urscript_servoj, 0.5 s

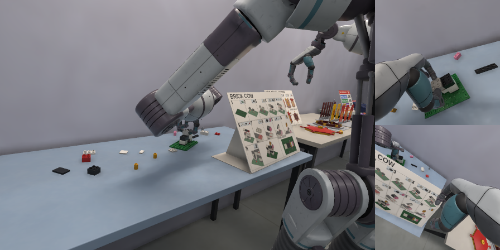R joints 84 56 -69 117 -104 79 -158, 594 -178 382, -17 -13 -98, 78 59 -22, 45, tips 21 26 153, 30 90 155, 5 91 154. L joints 25 40 -30 105 3 -98 92, 605 385 60, 3 2 -100, -45 -89 -3, 14, tips 24 -34 133, 26 -80 136, 9 -56 79. Torso joints 558. Base. Camera -554 477 394, 97 -8 -24, -6 -99 9
servoj([1.4574, 0.9731, -1.1989, 2.0460, -1.8113, 1.3709, -2.7543]) # right
rq_move(160) # right
set_thumb([0.021, 0.026, 0.153]) # right
set_index([0.030, 0.090, 0.155]) # right
set_middle([0.005, 0.091, 0.154]) # right
servoj([0.4303, 0.7011, -0.5247, 1.8376, 0.0574, -1.7092, 1.5981]) # left
rq_move(225) # left
set_thumb([0.024, -0.034, 0.133]) # left
set_index([0.026, -0.080, 0.136]) # left
set_middle([0.009, -0.056, 0.079]) # left
set_torso([0.558])
set_base([0.000, 0.000, 0.0000])

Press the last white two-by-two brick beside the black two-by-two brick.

servoj([1.4596, 0.9677, -1.1996, 2.0408, -1.8120, 1.3732, -2.7548]) # right
rq_move(159) # right
set_middle([0.006, 0.091, 0.154]) # right
servoj([0.4231, 0.6915, -0.5300, 1.8129, 0.0447, -1.6823, 1.6057]) # left
rq_move(255) # left
set_thumb([0.025, -0.048, 0.128]) # left
set_index([0.029, -0.064, 0.128]) # left
set_base([0.000, 0.000, -0.0001])
